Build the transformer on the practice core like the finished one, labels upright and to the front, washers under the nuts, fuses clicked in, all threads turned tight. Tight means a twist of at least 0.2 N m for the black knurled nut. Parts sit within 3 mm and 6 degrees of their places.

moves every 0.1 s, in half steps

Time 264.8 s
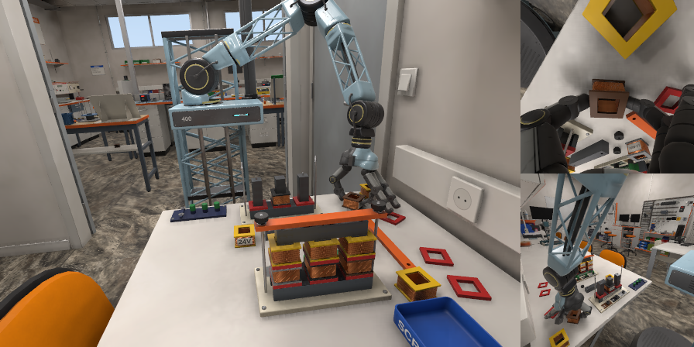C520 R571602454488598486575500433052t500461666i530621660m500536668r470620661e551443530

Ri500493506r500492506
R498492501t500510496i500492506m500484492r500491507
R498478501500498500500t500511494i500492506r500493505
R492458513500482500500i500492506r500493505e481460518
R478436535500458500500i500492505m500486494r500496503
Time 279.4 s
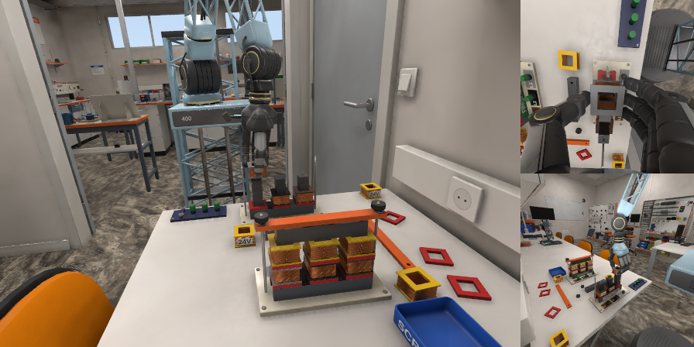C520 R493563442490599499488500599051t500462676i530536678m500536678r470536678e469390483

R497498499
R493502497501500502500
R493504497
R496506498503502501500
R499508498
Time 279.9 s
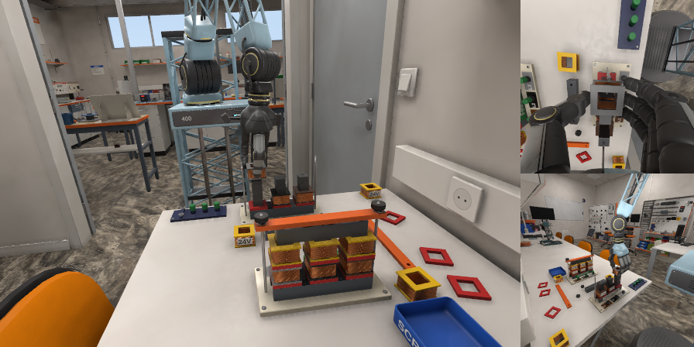C520 R492564442489599500489499599051t500462676i530536678m500536678r470536678e469391482

R499512498500500500500
R500514500
R499518503
R500524500
R500530500
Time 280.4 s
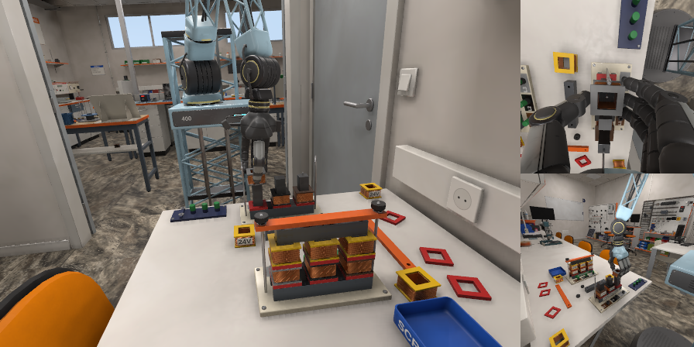C520 R492569442489599500489499599051t500462676i530536678m500536678r470536678e472394478

R500542500
R500554500
R500560500
R500556500
R498540501
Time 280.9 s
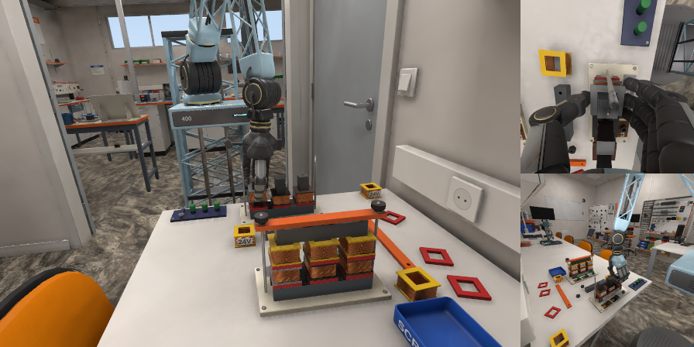C520 R492583442489599500489498599051t500462676i530536678m500536678r470536678e481403468

R500524500
R500510500
hold
hold
hold
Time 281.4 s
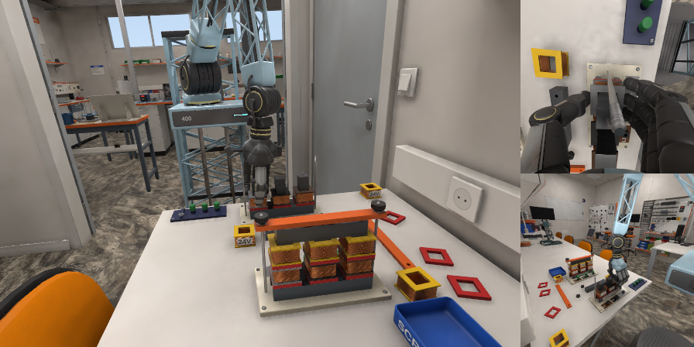C520 R492587442489599500488499599051t500462676i530536678m500536678r470536678e483406466

hold
R500500500t500513498i500495499m500494499r500495499
Rt500499504i500513504m500506503r500508502
Rt500475507i500541503m500521504r500540504
Rt500453502i500573488m500544502r500573489
Rt500453498i500568481m500546498r500570482
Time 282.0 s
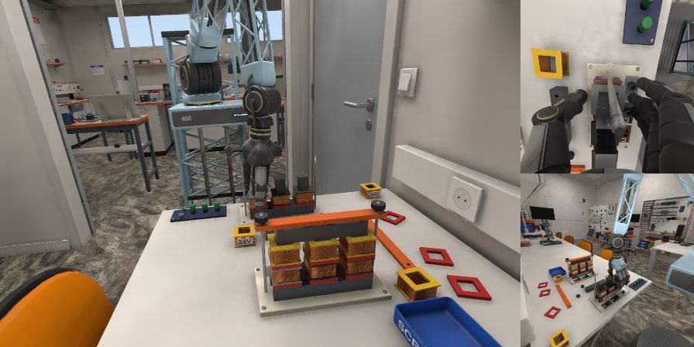C520 R492587442489599500489499599089t500444682i530573682m500556683r470572682e483406466

Rt500466495
Rt500481495i500519488m500516496r500520487
Ri500511492r500511492
Rt500495498i500508494m500503499r500508495
R498494501t500500499i500507495m500498500r500507495
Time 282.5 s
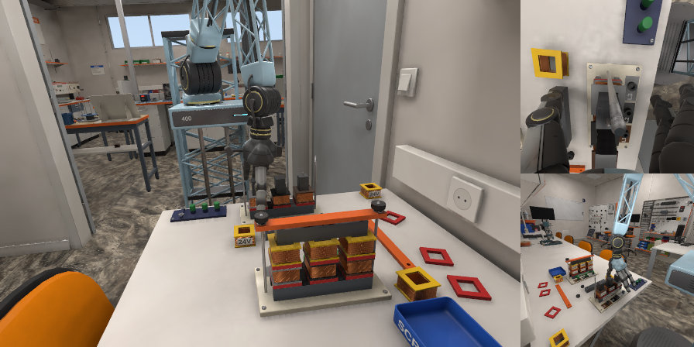C520 R492587442489599500489499599152t500409677i530621660m500590678r470621660e483406466

R500480500t500505499m500494500e491484516
R500456500t500508499m500491499e474468530
R500426500t500510499m500490499e452448547
R511414505t500510499m500490499
R543426517t500508500m500490500
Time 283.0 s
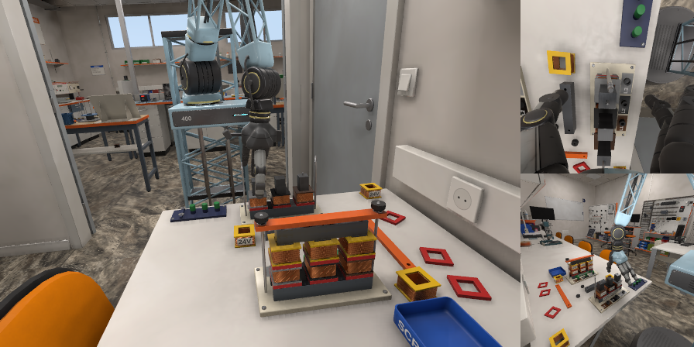C520 R493573442489599500489499599134t500420676i530625657m500577678r470624657e475396476

R579452526t500507500m500490500
R607484528t500506500m500489500
R623508527t500507500m500489500
R630518520502496499500t500507500m500488500e575532499
R632520511501492497500t500508500m500488500
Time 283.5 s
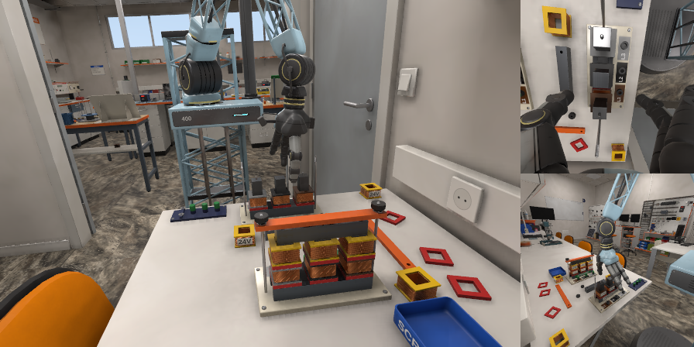C520 R520569448489599500488499599108t500429676i530625657m500561678r470624657e486397482

R630522505499484496500t500508499m500488500
R629524496501478494500t500509500m500488499
R627526487500474493500t500509499m500488493
R626528479502472492500t500509500m500488488
R624532473502470492500t500509500m500494493e551560465
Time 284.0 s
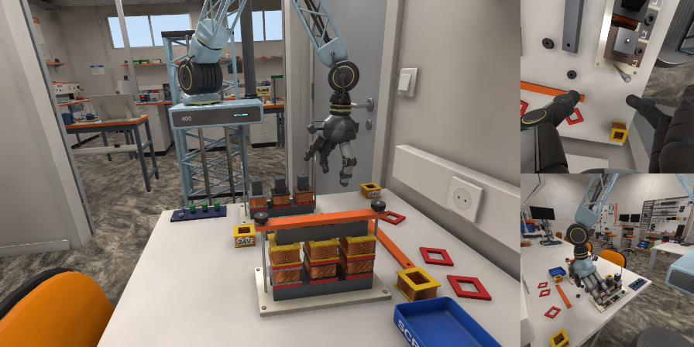C520 R555575447492600499468499595077t500441676i530625657m500541672r470624657e502410475

R620534463502470492500t500510500m500496492
R617538458502472492500t500510498
R610544451502474492500t500511492
R597554447500476493500t500511488
R576556452500480493500t500505493
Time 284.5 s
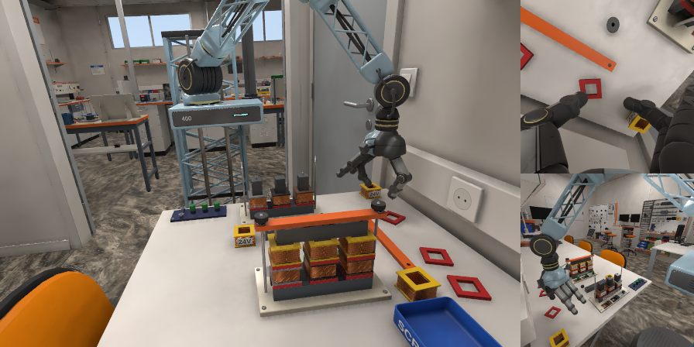C520 R585586436497600500446498584058t500456670i530625657m500537664r470624657e515431464

R546552468500486493500t500504492
R521540481499492496500t500502499m500498499
Rt500503502i500498502m500493498r500497503
Rt500499500i500500499m500501500r500501499
R499498498t500500498m500502501
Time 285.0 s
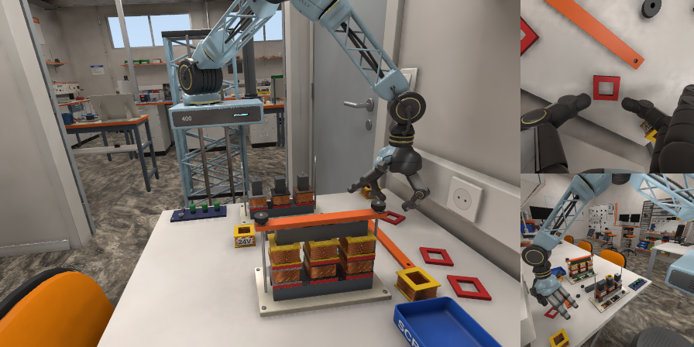C520 R592595431499600500440499580049t500461665i530623658m500533663r470624658e518441459

Rt500499497r500501499
R499508498t500500498i500505496r500503497
R497524499i500505496r500503497e510514500
R498538497e513524498
R499544498e514528495
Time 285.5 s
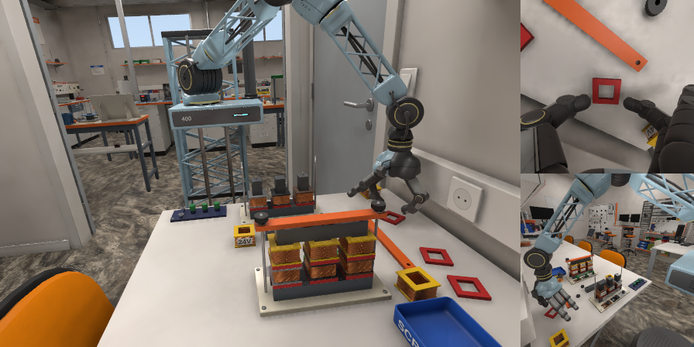C520 R592599431500600500440500580052t500461662i530624658m500537664r470623659e520444459

R499538498499500498500e511524495
R500526500e508516497
R498516501e505512497
R500508500e502506499
Re502502499
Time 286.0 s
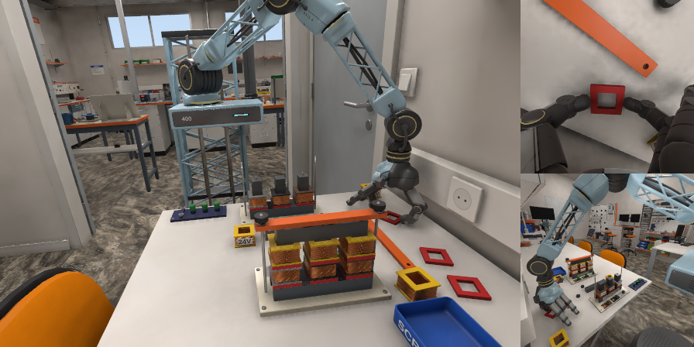C520 R592606431500600500440500580052t500461662i530625657m500537664r470622659e522448458

hold
hold
hold
R497500499t500500498m500499498r500502498
Rt500504496m500496496
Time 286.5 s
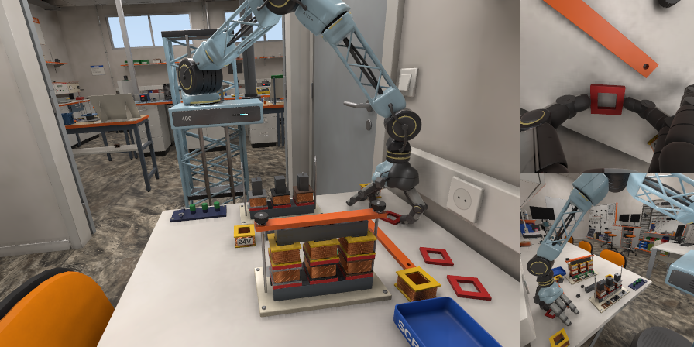C520 R592606431500600500440501580052t500461661i530625657m500537663r470622660e522448458

Rt500508496m500495496
Rt500502499m500499500r500503497
Rt500500502i500499501m500498501r500502498
Rt500499502i500496504m500496500r500499500
Ri500494506r500498502
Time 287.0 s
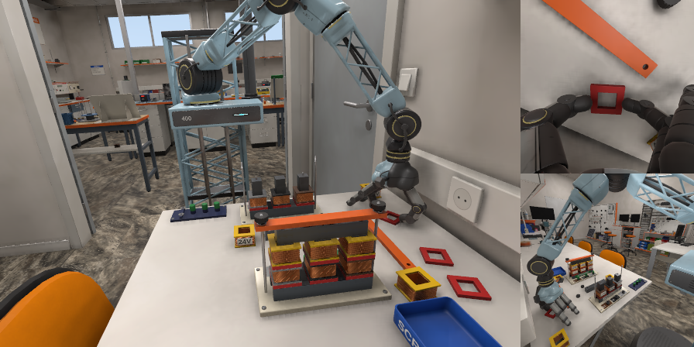C520 R592606431500600500440501580047t500463660i530623658m500534661r470618663e521448457

R500490500t500502499i500493506m500496498r500498502
R498476501i500494505r500499501
R485452503t500505497m500495498
R467430508t500505497i500497502m500494498r500497502
R446414513t500505497i500497502m500493497r500496503
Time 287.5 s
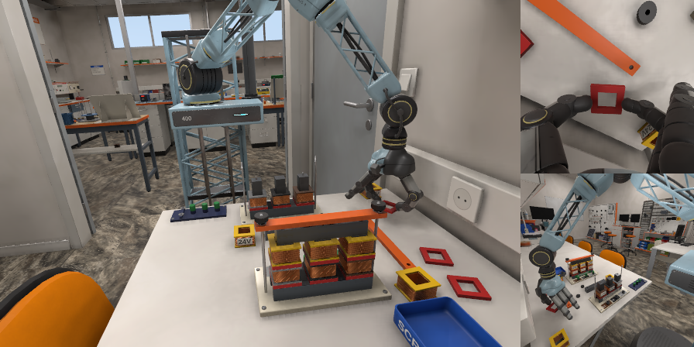C520 R587594432501600499440501580046t500464659i530613667m500533661r470615665e517440459

R431406516t500505497i500497502m500492497r500495503e438406523
R422402517501506502500i500498501m500491496r500494504e434402531
R419402520501514502500r500493504e430404536
R416406519501526502500i500501499r500492505e429408542
R413408519502534503500e429412549
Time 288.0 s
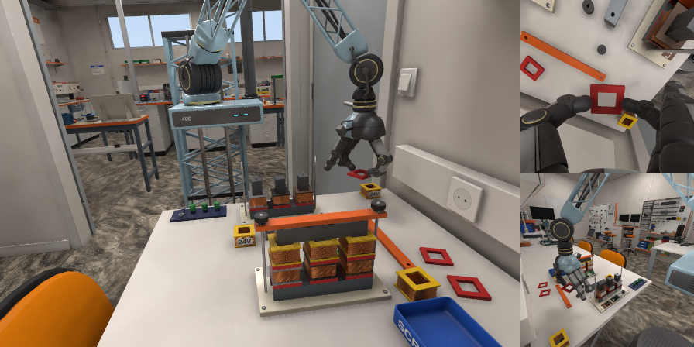C520 R566569437501600499451502587046t500464659i530604673m500533661r470605671e499414468

R410410521504540502500i500503498m500492497r500493504e428416554
R408414522503542501500
R401422522501540502500
R395434524502536503500r500497501
R396472525502526503500
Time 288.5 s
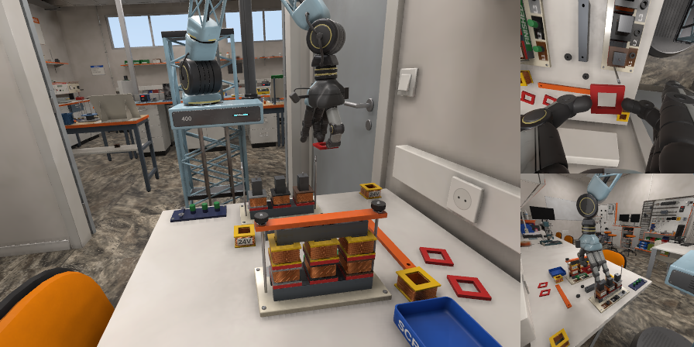C520 R541549443501600499484501599046t500464659i530604673m500533661r470599675e479393484

R399516523501514502500r500497501
R424562516501506502500t500506498r500496501
R455590509
R482586505e545538457
R495564503e541532472
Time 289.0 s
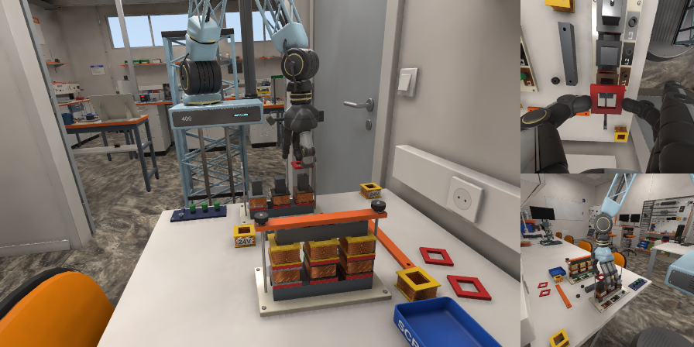C520 R527567446500600500488500599046t500464659i530604673m500533661r470594676e479395480

R498532501
hold
hold
hold
R503500501
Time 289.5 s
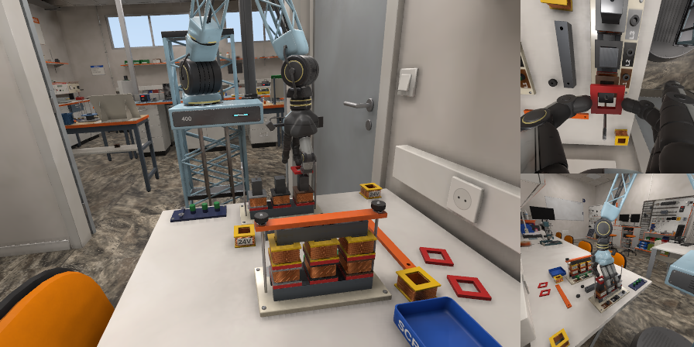C520 R527569446500600500488500599046t500464659i530604673m500533661r470594676e482398478

R504502499502502499500
R504506499
R502508499
R502510499
R500512500
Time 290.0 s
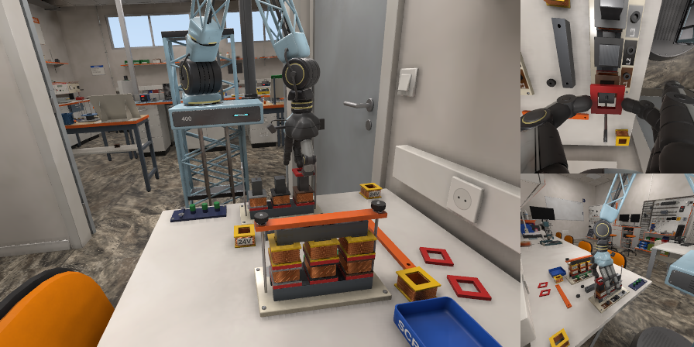C520 R528571446501600501489499599046t500464659i530604673m500533661r470594676e483399476

R500516500
R500520500
R500524500
R500530500
R500536500
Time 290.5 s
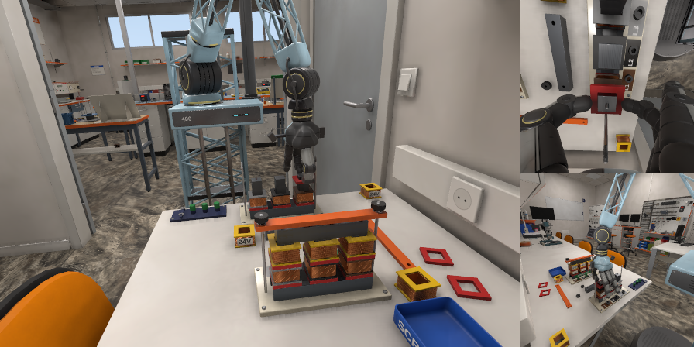C520 R528578446501600501489499599046t500464659i530604673m500533661r470594676e487403473

R498538501
R498532501
R500520500
R500508500
hold
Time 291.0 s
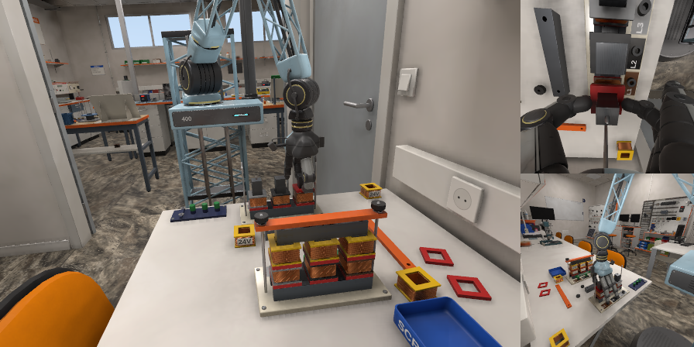C520 R528584446501600501489499599046t500464659i530604673m500533661r470594676e491407470

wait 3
Rt500503499i500502499m500496499
R500502500t500501500i500501500m500499500
Rt500499501m500501500
Rt500499502
Rt500498503m500502500
Rt500498503i500502499m500503501r500502499
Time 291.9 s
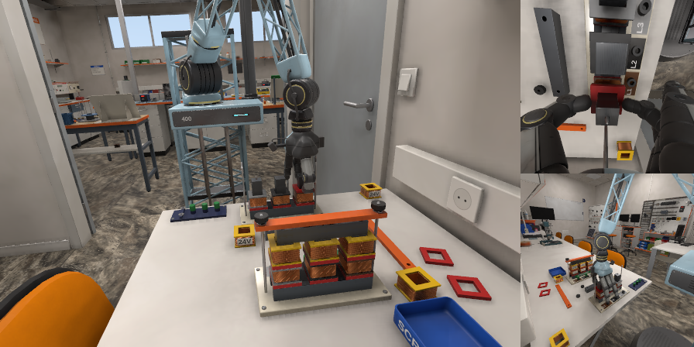C520 R528584446501600501489499599049t500462661i530603673m500534661r470594676e491408469

R498496501i500503498m500503502r500504498
R498484501t500495507i500509494m500506508r500513494
R500466500t500492512i500513491m500507512r500519489
R510442500t500490513i500513490m500505513r500516490
R525432497t500494508i500510492m500506510r500515490e474464533
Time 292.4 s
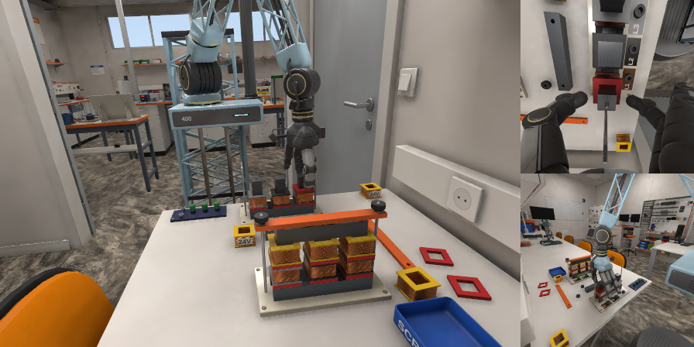C520 R529575446501600500489500599068t500452674i530615665m500544674r470613666e487403473

R567456488i500509492r500510493e509494516
R609496478503500501500t500500501i500509492r500508494e548530491
R628522463503500498500i500508493r500505495
R624526454504500492500i500508493r500504497
R614526443506500484500i500505496r500503498
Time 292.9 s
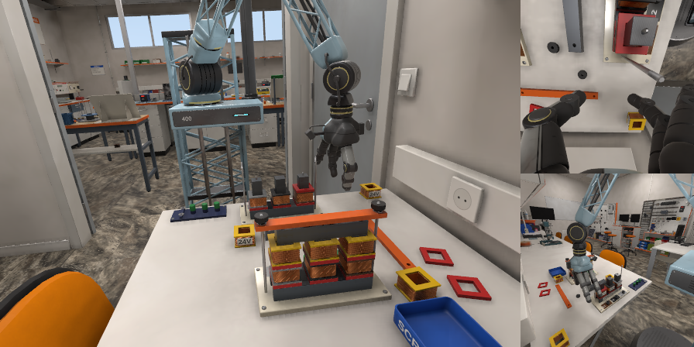C520 R557575438504600503489497599073t500450676i530623658m500547678r470624657e495410470

R609530432506500477500i500503497
R604534421506502474500
R596532414506502474500e493584415
R589534404504500478500e497590422
R583536399503500483500e503596430
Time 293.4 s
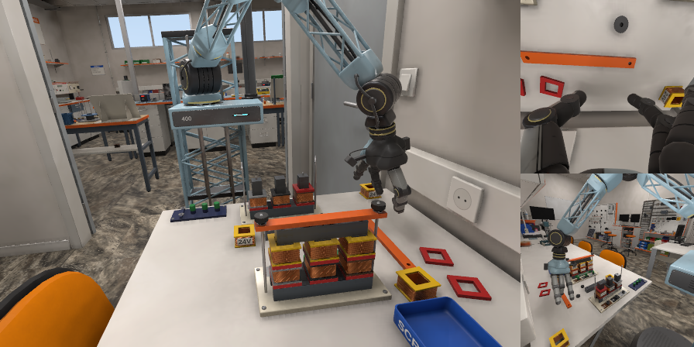C520 R584584416521597509488493599073t500451676i530625657m500547678r470625657e497431449

R569536396502500489500e512596443
R556536401
R536532422
R521526446
R508514473
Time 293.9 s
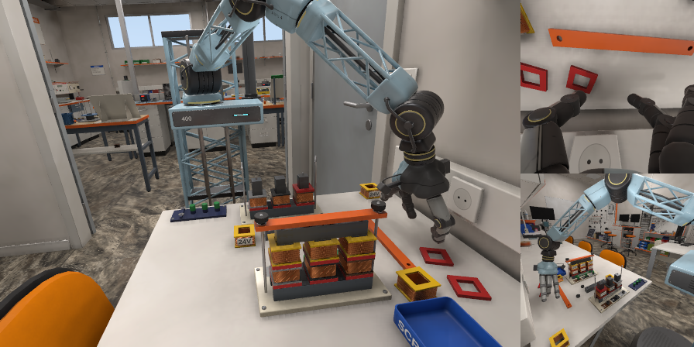C520 R595592396525596510488492599073t500451676i530625657m500547678r470625657e501453439

hold
hold
hold
R500518500
R500534500
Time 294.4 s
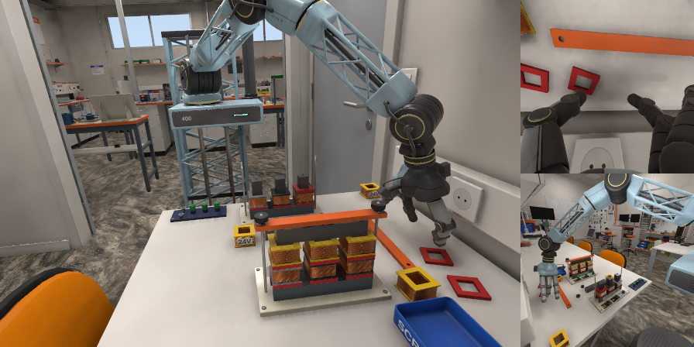C520 R595595396525596510488493599073t500451676i530625657m500547678r470625657e501455438

R500542500
R500536500
R498528501
R499518498
R492508496
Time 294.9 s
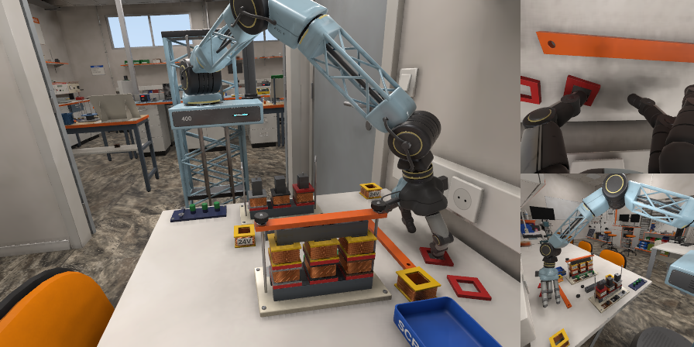C520 R595602396525596509488494599072t500452676i530625657m500547678r470625657e503460436

R485506493
R476506487
R469504483501502502500
R466504482
R471504486
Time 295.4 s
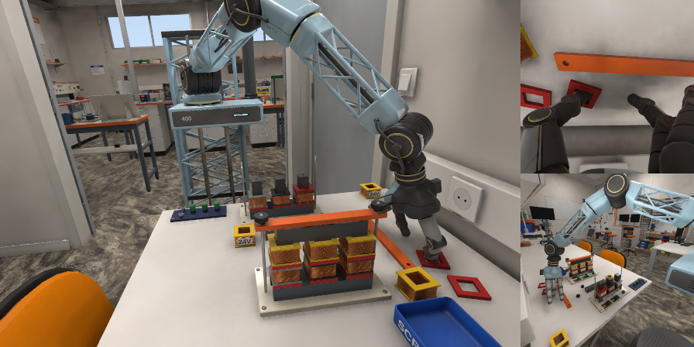C520 R589602392525596508488495599072t500452676i530625657m500547678r470625657e499459435

Rt500498500
R496502498
R501496502
R501488502
R500474500
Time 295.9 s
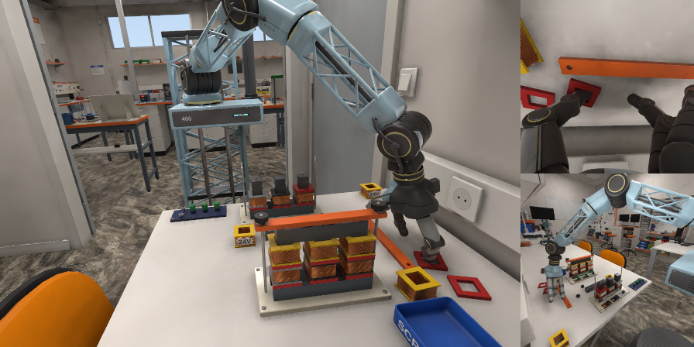C520 R588600392525596509489494599073t500451676i530625657m500547678r470625657e498458434

R500466500t500500501
R501476502t500501500
Rt500501500
hold
hold
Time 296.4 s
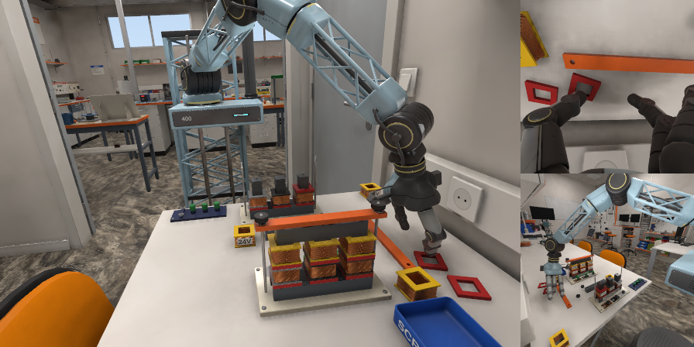C520 R588596392525596509489494599072t500451676i530625657m500547678r470625657e497456435

R501488494499508503500t500502497m500498498
R504480485497518507500t500505493m500495493
R512478468493532515500t500505493m500495493
R516488453492542520500t500504493m500496493
R518504456494540519500t500504493m500496493
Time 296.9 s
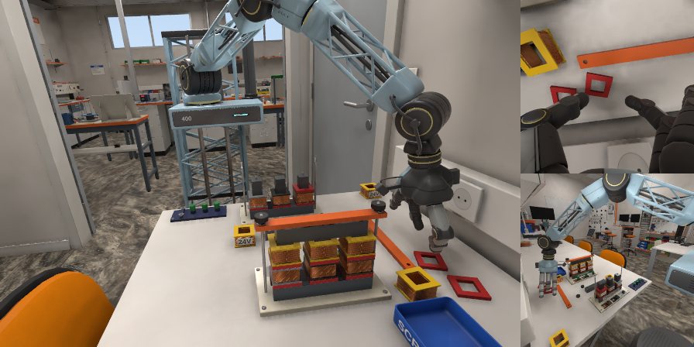C520 R591593384516599500514498599060t500457668i530625657m500540670r470625657e506454441

R513516467496532515500t500504493m500496493e562534530
R505512482497518509500
R502504496t500501500i500499501m500499500
Rt500500503i500496503m500496499r500498502
Rt500499500i500500501m500500499r500500499
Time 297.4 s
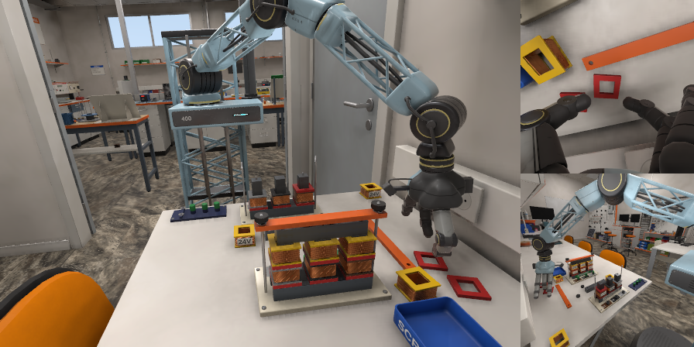C520 R592595381510599497525500597051t500461664i530623658m500535665r470624658e514459445

R500504500t500499502m500499499r500500499
R499520498t500499499m500502500r500502498
R499536498t500500498r500505496
R499544498r500505496
R498540501r500503497
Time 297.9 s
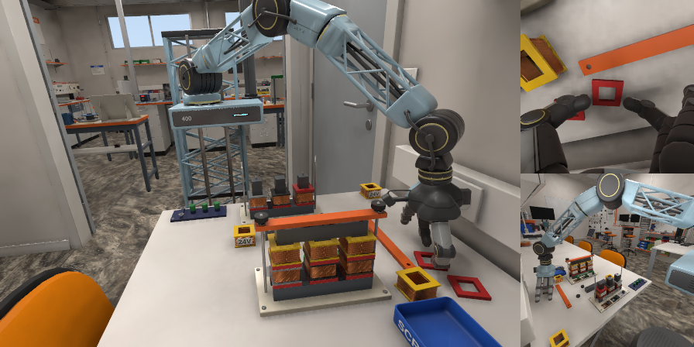C520 R592602381510599497525500597052t500461662i530624657m500536664r470625657e515463444

R498530501
R500520500
R500510500r500503497
R500504500
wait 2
Rt500502498m500499498r500502498
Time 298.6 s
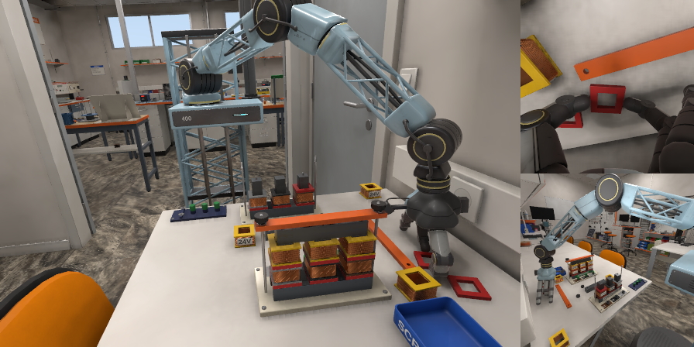C520 R592606381510599497525500597052t500461661i530624657m500537664r470622659e516467444

Rt500505497m500495496
hold
Rt500500501m500498500
Rt500502501i500496503m500496501r500501499
Ri500494505r500498501
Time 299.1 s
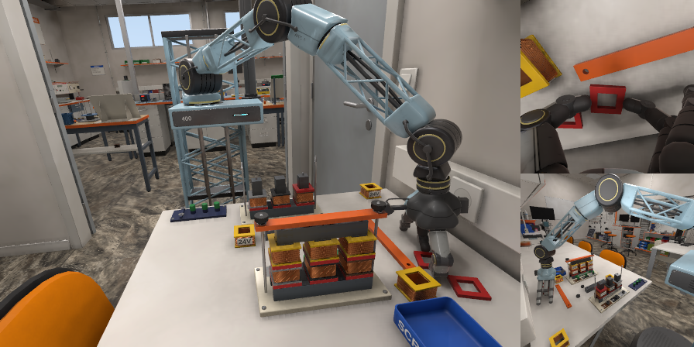C520 R592606381510599497525500597050t500462660i530623658m500536662r470621660e516467444

R500496500t500503499i500493506m500495498r500497503
R500484500i500494505r500497502
R497468502502504499500i500493505
R480448514502518499500t500503499i500492506r500499501
R462436529500534500500i500492505m500496499r500494504
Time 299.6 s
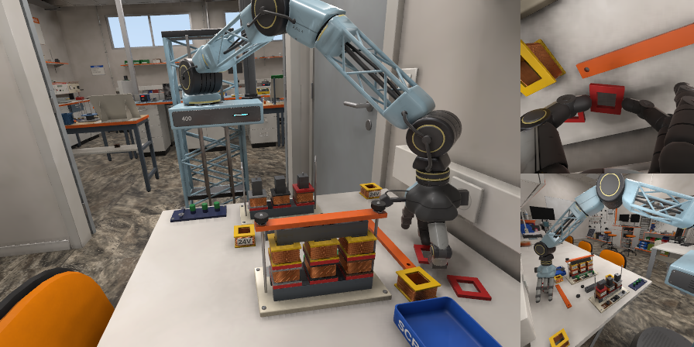C520 R590600382510599497530500595047t500463660i530613666m500534661r470616664e514460445

R446430545500550500500t500504498i500492505m500495498r500492505
R431436555501564502500t500505498i500492505m500494498r500494504
R422442559501576502500i500492505m500493498r500492505e502394577
R419444566501584502500i500492505r500492505e510402588
R417448567502588503500i500494503e511412590
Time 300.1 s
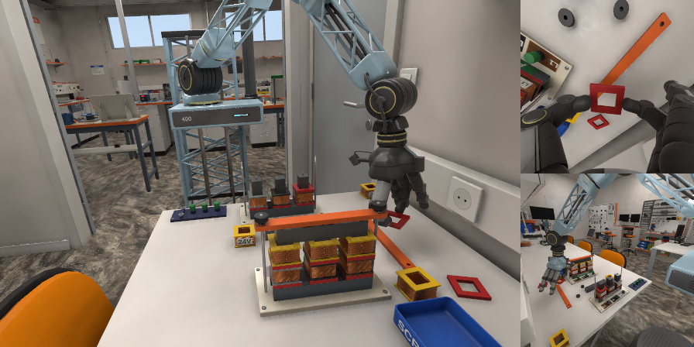C520 R572584396508599491580500561047t500463660i530601673m500533661r470605671e513432462

R418452564504588502500i500496502r500494503e512426589
R418460561504590502500e513438586
R419464563502590503500i500497501m500494498r500496502
R419468563501588504500r500496502
R419470563502588503500
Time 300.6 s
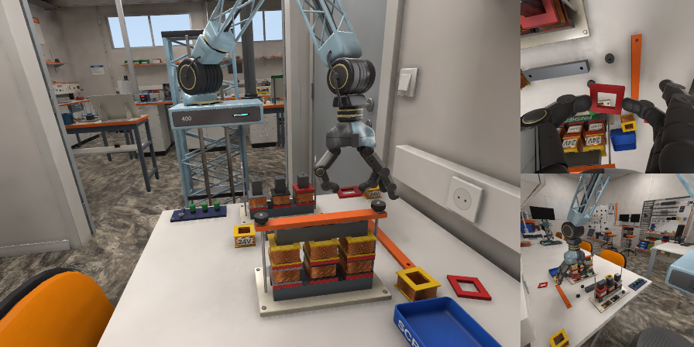C520 R550573413499599489599499483047t500463660i530595676m500533661r470598675e515414484

R418474564501590502500
R415478566501590502500
R412482570502588503500e506474569
R406486572502588503500e503476564
R406494572502582503500e498480550
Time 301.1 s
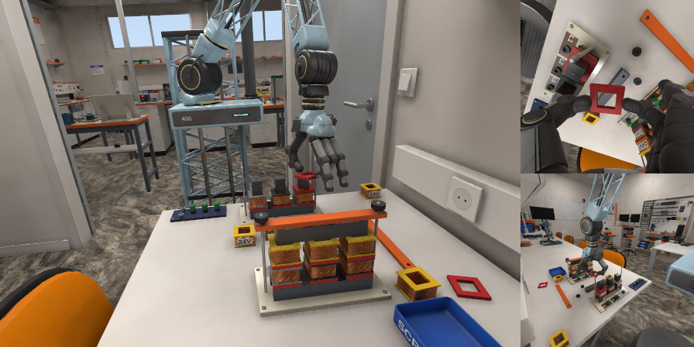C520 R527567431492599494554499416047t500463660i530595676m500533661r470596676e514405501

R408500568502574503500e493482536
R427508556501556502500e496490522
R451514538501536502500
R473514521501518502500
hold
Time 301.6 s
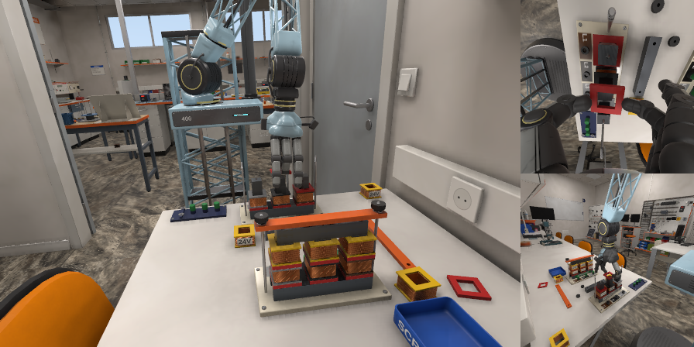C520 R511569443490599498512499401047t500463660i530595676m500533661r470596676e512402506

hold
hold
R501506497513500498500
R499512498522502497500
R498514497518502498500
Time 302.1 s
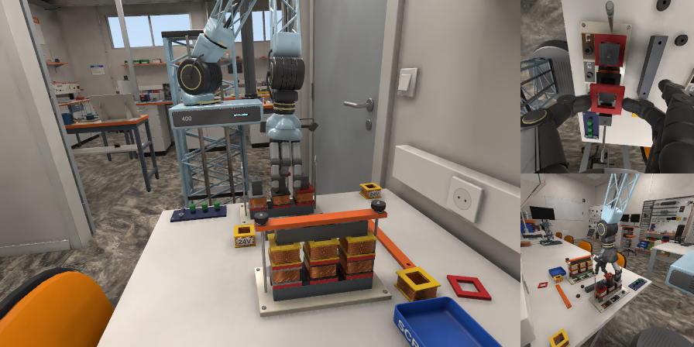C520 R510570443491599506511507401047t500463660i530595676m500533661r470596676e512404501

R500514500
R501516502
R499520498
R499524498
R500528500
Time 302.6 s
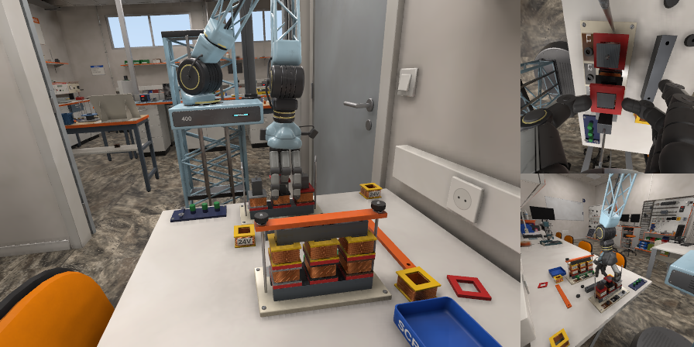C520 R510575443491599509511510401047t500463660i530595676m500533661r470596676e513407496

R500536500
R500540500
R500530500
R498518501e506512488
R498508501e504506495
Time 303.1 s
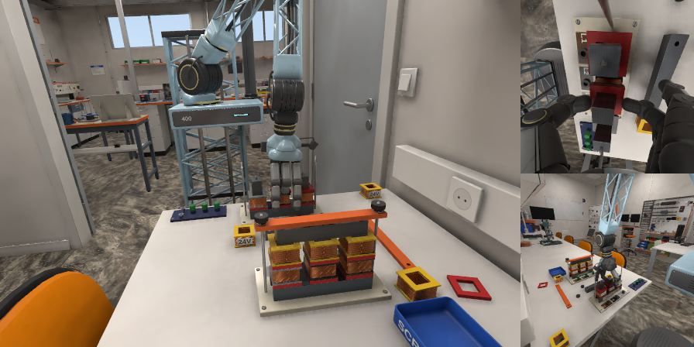C520 R510584443491599509511510401047t500463660i530595676m500533661r470596676e516412491

Re501502497
hold
hold
R500500500t500503499m500497500
Rt500501500m500499500
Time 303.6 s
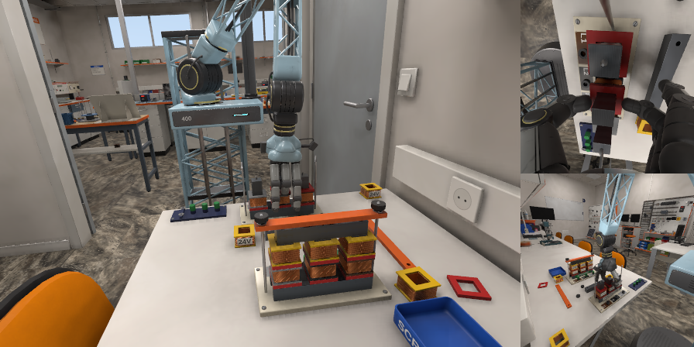C520 R510584444491599509511510401047t500463660i530595676m500534661r470596676e516412490

Rt500499501m500500501
Rt500499502m500501502
Rt500498503m500501503
Rt500499502m500502503
R500498500i500504498r500504498
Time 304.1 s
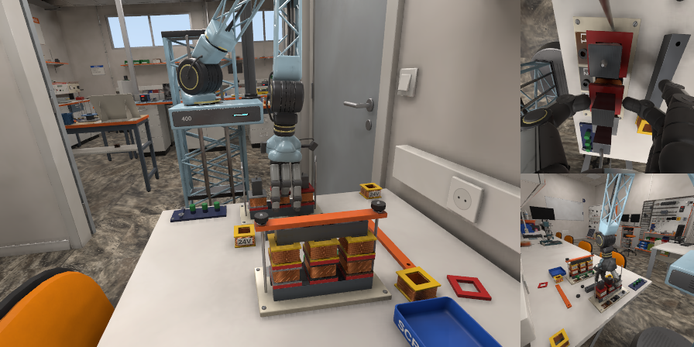C520 R510584444491599509511510401052t500461662i530595676m500536665r470596676e516412490

R500486500t500495506m500504506
R500468500t500492511i500515492m500508511r500515491
R503440498t500491512i500517490m500508511r500516490
R509420489499500498500i500516490m500506508r500516490e474456550
R534422462497500495500i500515490r500514490e477466538
